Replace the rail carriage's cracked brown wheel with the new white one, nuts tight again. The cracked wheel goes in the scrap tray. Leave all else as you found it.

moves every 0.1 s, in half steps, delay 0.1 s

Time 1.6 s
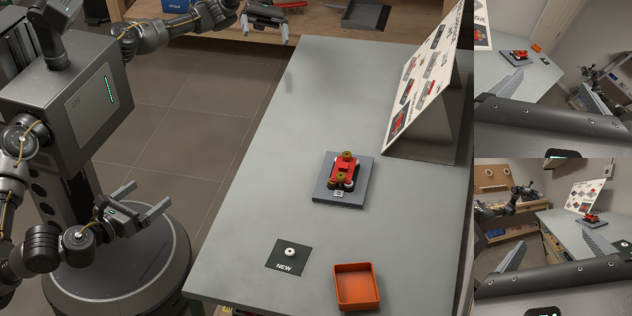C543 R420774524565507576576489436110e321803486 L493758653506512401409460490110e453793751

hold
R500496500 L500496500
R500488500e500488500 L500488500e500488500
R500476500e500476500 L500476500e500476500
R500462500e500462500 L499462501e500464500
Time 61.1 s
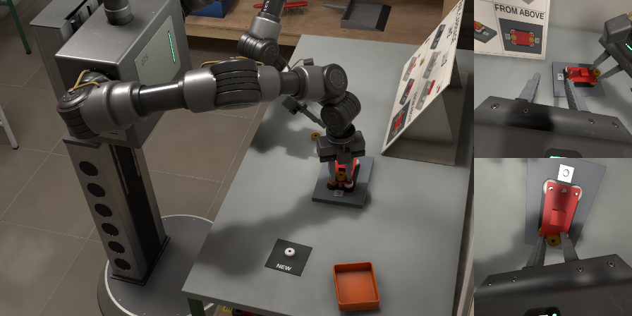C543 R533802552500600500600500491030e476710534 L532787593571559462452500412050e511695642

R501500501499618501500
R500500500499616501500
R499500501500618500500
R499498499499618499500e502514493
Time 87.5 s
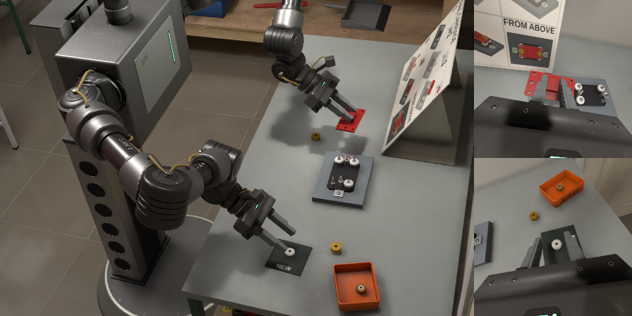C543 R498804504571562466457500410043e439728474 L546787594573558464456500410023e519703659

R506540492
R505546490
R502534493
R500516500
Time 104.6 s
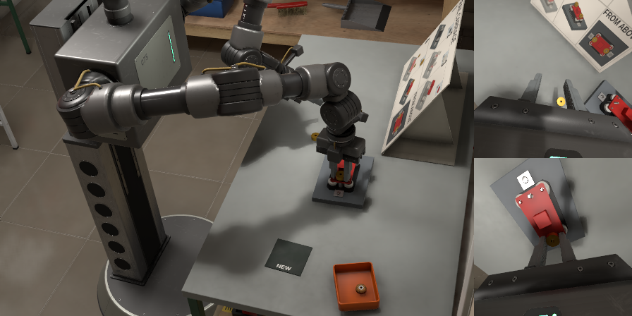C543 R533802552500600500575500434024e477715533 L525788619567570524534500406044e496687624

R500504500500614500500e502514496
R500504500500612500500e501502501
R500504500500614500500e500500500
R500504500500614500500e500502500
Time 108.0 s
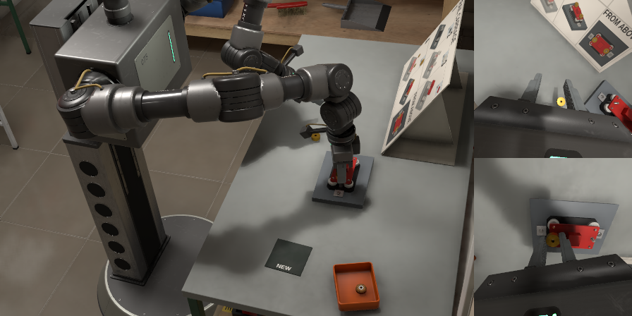C543 R534802552501600500482500598024e477714533 L525788619567570524534499406044e496687624

R497504500500380503500
R499502499500382500500e500488506
R501498499500382500500e499494501
R500498500500382500500e500500500
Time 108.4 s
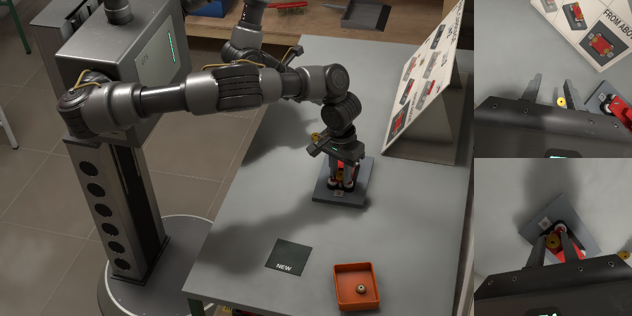C543 R533802552500600500415500553030e476711534 L525788619567570524534500406044e496687624

R500500500500382500500e501498504
R499500501500380500500e500498500
R499500501500382500500e500500500
R500500500500382500500e500500500
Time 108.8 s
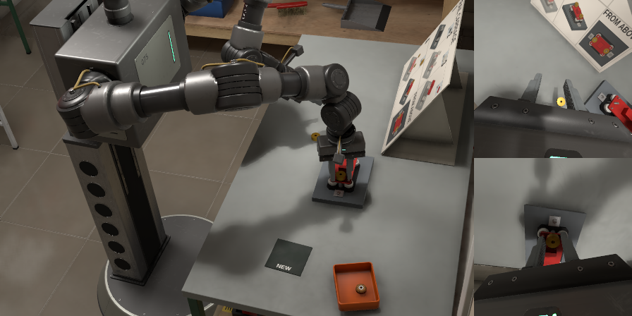C543 R533802553500600500403500474030e476711535 L525788619567570524534499406044e496687624

R500500500500382500500e500500500
R500498500500384500500e500498500
R500500500500382500500e500500500
R500500500500380500500e500500500
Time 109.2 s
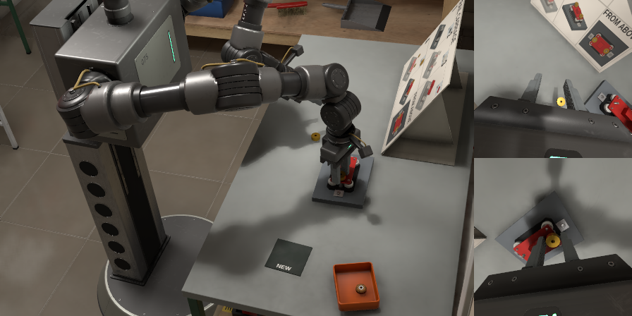C543 R533802552500600500452500412030e476711535 L525788619567570524534499406044e496687624

R499500501500382500500e500500500
R499498501500382500500e500498500
R500498500500384500500e500498500
R500498500500382500500e500498500
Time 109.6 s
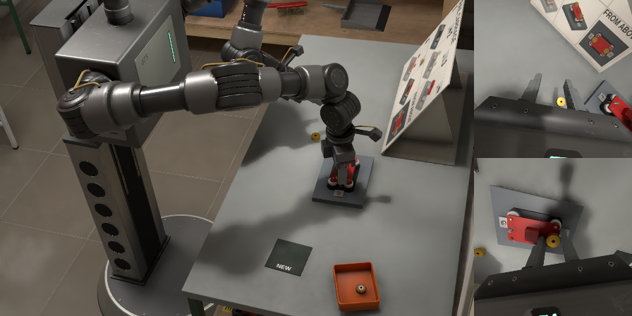C543 R533802553500600500532500405030e476710535 L525788619567570524534499406044e496687624

R500500500500382500500e500500500
R500500500501382501500e500502500
R500500500501380501500e500502500
R500500500500382500500e500500500
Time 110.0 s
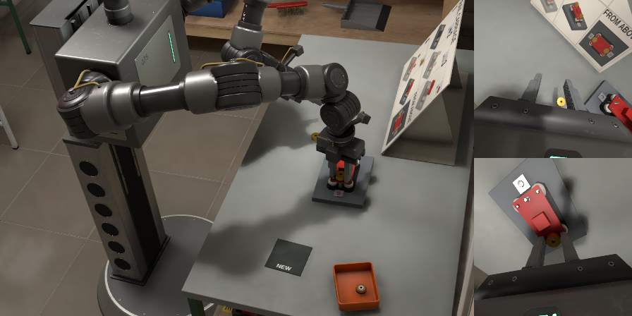C543 R533802553500600500591500459030e476710535 L525788619567570524534500406044e496687624

R500500500500382500500e499496501
R500498500500382500500
R499500501500396500490
R499500501500474500500
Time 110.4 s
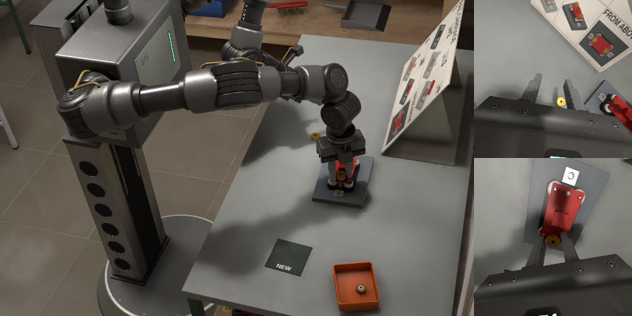C543 R533802553500600500592500538030e476708536 L525788619567570524534500406044e496687624

R500500500500558500500
R500500500500608500500
R499500499500620500500
R499500499500620500500
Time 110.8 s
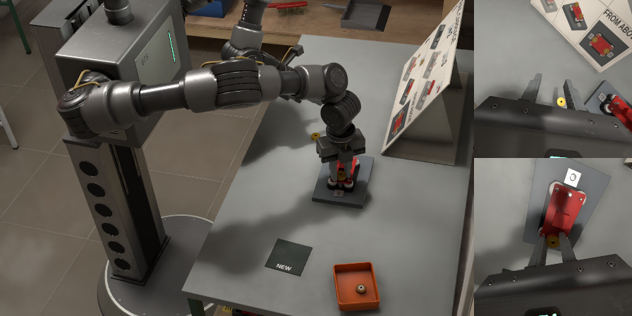C543 R533802553500600500600500503025e476711535 L525788619567570524534500406044e496687624

R499500499500618500500
R497500500500616500500
R497500500500618500500e502518493
R497500500500618500500e500504497
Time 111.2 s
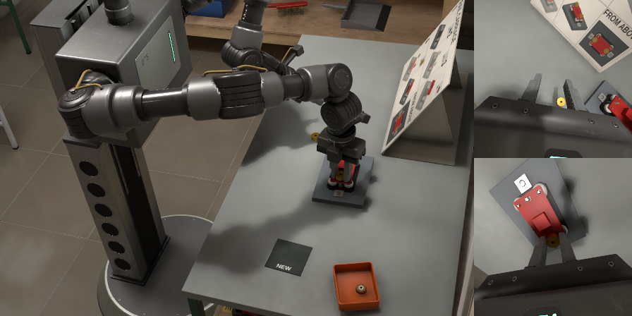C543 R534802553500600500569500428024e477716533 L525788619567570524534500406044e496687624

R497500500500618500500e500500500
R496500501500618500500e500500500
R496500501500616500500e501500501
R496500501500616500500e501500501
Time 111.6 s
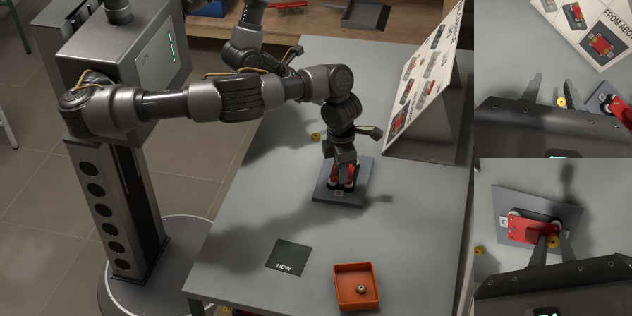C543 R534802552500600500495500400024e477716533 L525788619567570524534500406044e496687624

R496500501500618500500e501500501
R497500503500618500500e501498504
R497500503500616500500e501498504
R497500503500618500500e500500500
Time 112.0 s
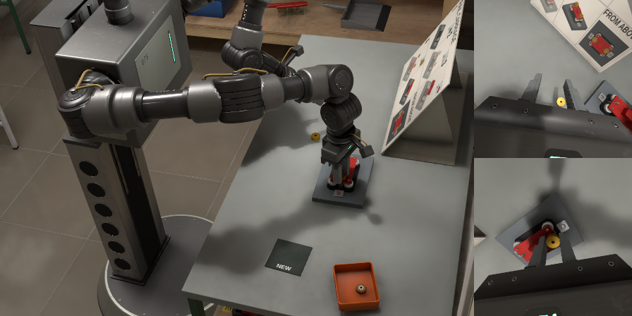C543 R534802552500600500423500436024e477716533 L525788619567570524534500406044e496687624

R497500503500618500500e500500500
R497500503500616500500e500500500
R498500504500616500500e500504500
R498500504500618500500e500504500
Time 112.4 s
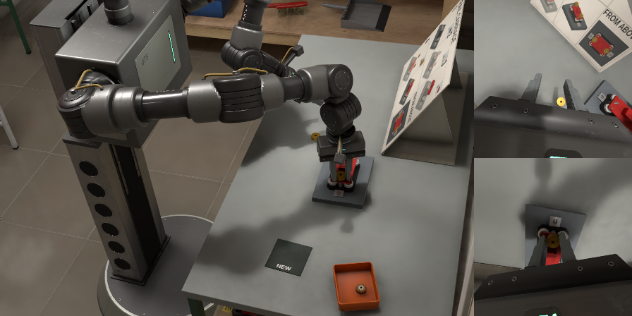C543 R533802552500600500401500511024e477716533 L525788619567570524534500406044e496687624

R498500504500618500500e500498503
R498500504500616500500e499500499
R500500503500618500500e499500499
R500500503501618499500e500498500
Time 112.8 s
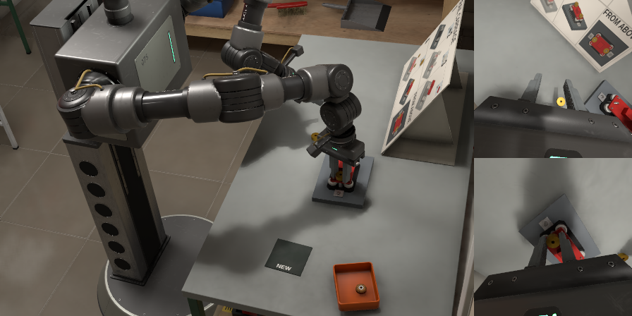C543 R533802552500600499441500581024e477717533 L525788619567570524534500406044e496687624

R500500503501616499500e500496500
R500500503501618499500
R500500503500612500500
R501500501500572500500e500510497
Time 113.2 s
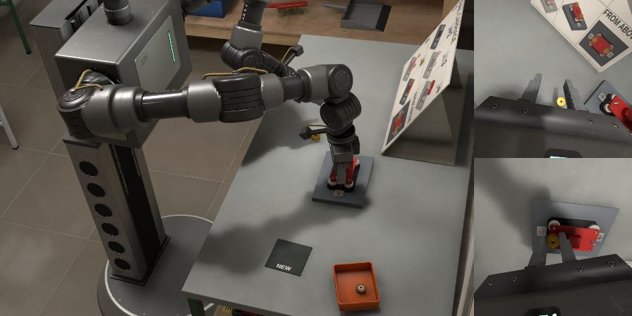C543 R533802552500600500519500598024e477718533 L525788619567570524534500406044e496687624

R500500500500530500500
hold
hold
hold
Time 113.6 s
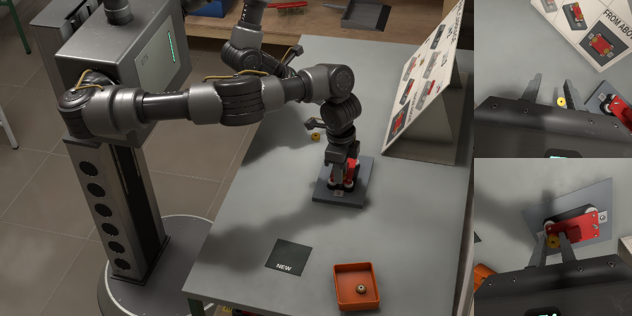C543 R533802553500600500540500592024e477718533 L525788619567570524534499406044e496687624

R501500501500454500510
R501500501500408500506
R501500501500384500500e496472504
R500500500500382500500
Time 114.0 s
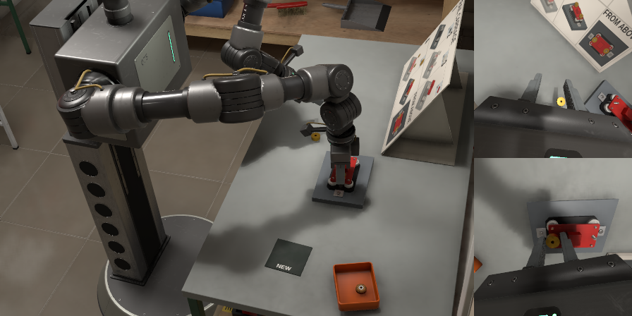C543 R533802553500600500491500600030e477715533 L525788619567570524534500406044e496687624

R499498499500382500500
R499498499500382500500
R500498500500384500500
R500500500500384500500e500496503
